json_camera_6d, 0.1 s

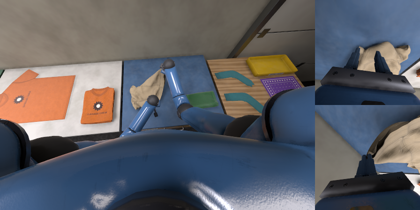R 59 -301 890, -6 -21 98, -42 89 16, 4. L -29 3 885, 0 13 99, -100 2 -1, 44. Base. Head -6 67. Camera 1724, 0 -39 -92
{"right": {"position": [0.059, -0.301, 0.890], "rotation": [0.904, 0.403, 0.142, -0.423, 0.891, 0.165], "gripper": 0.004}, "left": {"position": [-0.029, 0.003, 0.885], "rotation": [0.018, 0.991, -0.134, -1.000, 0.018, -0.007], "gripper": 0.044}, "base": [0.000, 0.000, 0.000], "head": [-0.106, 1.174]}

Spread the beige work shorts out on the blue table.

{"right": {"position": [0.058, -0.300, 0.889], "rotation": [0.904, 0.405, 0.140, -0.425, 0.890, 0.167], "gripper": 0.006}, "left": {"position": [-0.029, 0.004, 0.885], "rotation": [0.018, 0.991, -0.135, -1.000, 0.018, -0.007], "gripper": 0.044}, "base": [0.000, 0.000, 0.000], "head": [-0.106, 1.174]}
